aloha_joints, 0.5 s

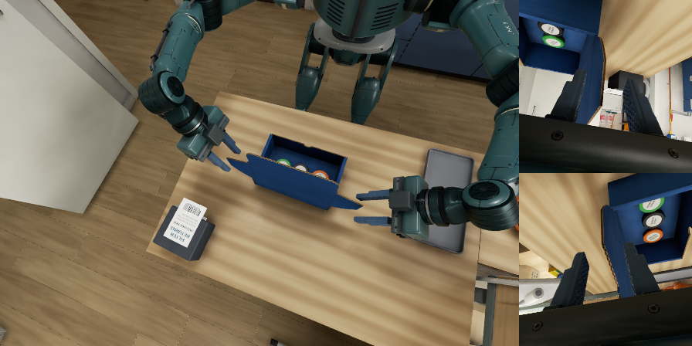R joints 107 28 -95 44 122 -88 -63, 632 -194 1055, 12 45 -88, -99 14 -6, 40. L joints 96 25 -84 43 128 -78 -69, 649 124 1026, 12 -70 -70, 99 10 7, 42. Torso joints 315. Base. Camera 795 -3 1583, -27 -20 -94, -32 94 -11
[1.676, 0.440, -1.470, 0.756, 2.229, -1.360, -1.197, 0.38, 1.862, 0.482, -1.653, 0.774, 2.127, -1.527, -1.106, 0.36, 0.315, 0.000, 0.000, 0.000]

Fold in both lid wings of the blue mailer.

[1.642, 0.483, -1.484, 0.913, 2.211, -1.262, -1.128, 0.07, 1.826, 0.538, -1.646, 0.930, 2.101, -1.446, -1.033, 0.07, 0.315, 0.000, 0.000, 0.000]
